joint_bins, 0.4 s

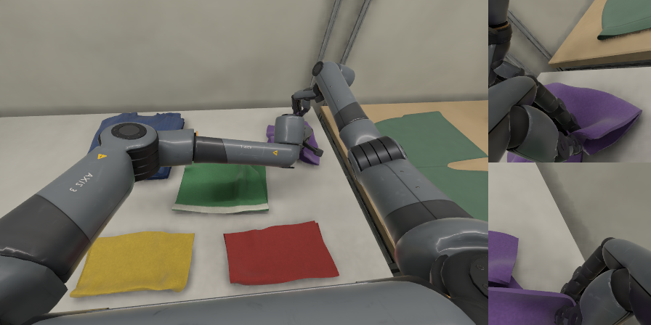R joints 57 28 -10 43 55 -69 -40, 759 -292 868, 0 0 -100, 78 62 0, 0, tips 17 31 122, 23 45 123, 6 45 123, -13 48 121. L joints 78 12 -88 82 37 -50 69, 556 -244 871, 10 -8 -99, -77 62 -13, 1, tips 17 -40 124, 24 -57 126, 6 -58 125, -13 -49 121. Torso joints 619. Base. Head -5 52. Camera 125 -7 1366, 61 -5 -79, -9 -100 0

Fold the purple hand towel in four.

113 135 140 173 125 117 152 0 128 128 128 128 128 128 128 128 128 128 128 128 140 139 139 147 138 115 126 0 128 128 128 128 128 128 128 128 128 128 128 128 128 128 128 128 128 128
